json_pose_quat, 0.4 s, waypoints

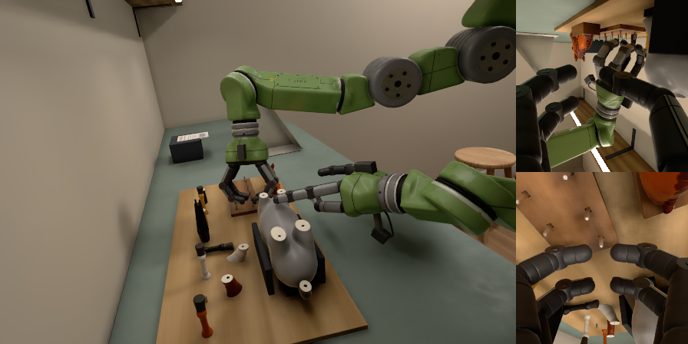R 597 -329 36, 12 23 -96, -88 48 1, 15, tips 18 -16 130, 18 15 130, -18 15 130, -18 -15 130. L 495 -213 97, 36 -90 -23, 93 37 0, 21, tips 18 4 145, 18 -33 147, -18 -33 146, -18 102 130. Base. Camera 733 260 359, -24 -89 -38, -94 31 -12
{"right": {"position": [0.597, -0.329, 0.036], "rotation": [0.113, -0.506, 0.852, 0.070], "gripper": 0.015, "thumb": [0.018, -0.016, 0.130], "index": [0.018, 0.015, 0.130], "middle": [-0.018, 0.015, 0.130], "ring": [-0.018, -0.015, 0.130]}, "left": {"position": [0.495, -0.213, 0.097], "rotation": [0.514, 0.439, 0.649, -0.349], "gripper": 0.021, "thumb": [0.018, 0.004, 0.145], "index": [0.018, -0.033, 0.147], "middle": [-0.018, -0.033, 0.146], "ring": [-0.018, 0.102, 0.130]}, "base": [0.000, 0.000, 0.000]}

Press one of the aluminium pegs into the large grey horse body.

{"right": {"position": [0.597, -0.329, 0.025], "rotation": [0.116, -0.500, 0.856, 0.065], "thumb": [0.018, -0.017, 0.131], "index": [0.018, 0.015, 0.131], "middle": [-0.018, 0.015, 0.131], "ring": [-0.018, -0.015, 0.131]}, "left": {"position": [0.494, -0.213, 0.098], "rotation": [0.516, 0.437, 0.648, -0.350], "gripper": 0.022, "thumb": [0.018, 0.005, 0.145], "middle": [-0.018, -0.033, 0.147], "ring": [-0.018, 0.103, 0.129]}}
